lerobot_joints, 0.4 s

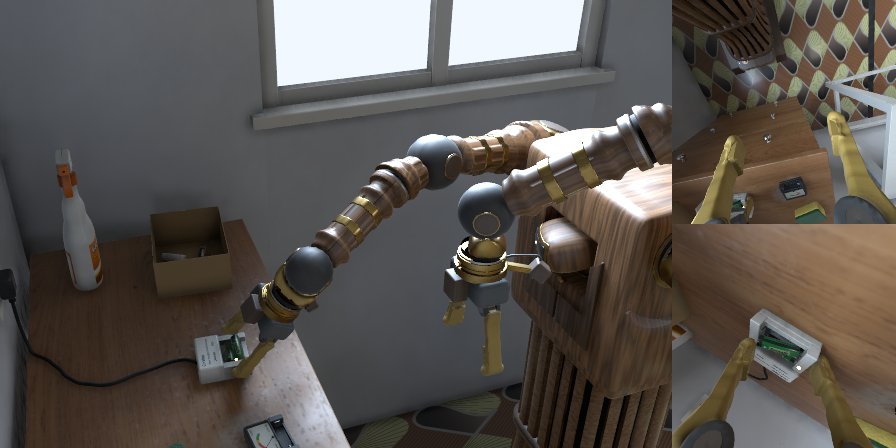R joints 110 -19 17 40 -49 -54 41, 700 -65 40, 51 -30 -80, 1 94 -34, 68. L joints 161 10 22 110 -20 -57 29, 406 167 156, 0 0 -100, 0 100 0, 100. Torso joints 298. Camera 851 873 824, -28 -82 -51, -94 33 0
{"right_j1.pos": 110.2, "right_j2.pos": -18.5, "right_j3.pos": 17.0, "right_j4.pos": 40.0, "right_j5.pos": -49.0, "right_j6.pos": -53.8, "right_j7.pos": 41.2, "right_grip.pos": 68, "left_j1.pos": 161.2, "left_j2.pos": 10.3, "left_j3.pos": 21.9, "left_j4.pos": 110.1, "left_j5.pos": -19.9, "left_j6.pos": -56.5, "left_j7.pos": 29.2, "left_grip.pos": 100, "t1.pos": 297.6}

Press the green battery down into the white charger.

{"right_j1.pos": 110.8, "right_j2.pos": -17.1, "right_j3.pos": 17.8, "right_j4.pos": 42.7, "right_j5.pos": -48.3, "right_j6.pos": -50.7, "right_j7.pos": 42.2, "right_grip.pos": 56, "left_j1.pos": 161.1, "left_j2.pos": 10.3, "left_j3.pos": 21.9, "left_j4.pos": 109.9, "left_j5.pos": -19.9, "left_j6.pos": -56.6, "left_j7.pos": 29.2, "left_grip.pos": 100, "t1.pos": 297.4}
